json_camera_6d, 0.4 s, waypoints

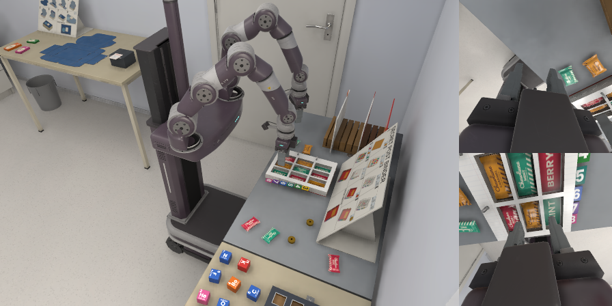R 221 22 1393, 5 75 66, -42 61 -67, 46. L 309 -168 1583, 4 75 66, 20 64 -74, 46. Base. Camera 1016, -5 -75 -66
{"right": {"position": [0.221, 0.022, 1.393], "rotation": [0.907, 0.243, -0.343, -0.417, 0.615, -0.669], "gripper": 0.046}, "left": {"position": [0.309, -0.168, 1.583], "rotation": [0.978, -0.163, 0.126, 0.203, 0.639, -0.742], "gripper": 0.046}, "base": [0.000, 0.000, 0.000]}

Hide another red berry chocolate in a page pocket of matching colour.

{"right": {"position": [0.161, 0.089, 1.300], "rotation": [0.998, -0.053, -0.019, 0.021, 0.654, -0.756], "gripper": 0.046}, "left": {"position": [0.308, -0.168, 1.583], "rotation": [0.978, -0.164, 0.126, 0.203, 0.639, -0.742], "gripper": 0.046}, "base": [0.000, 0.000, 0.000]}
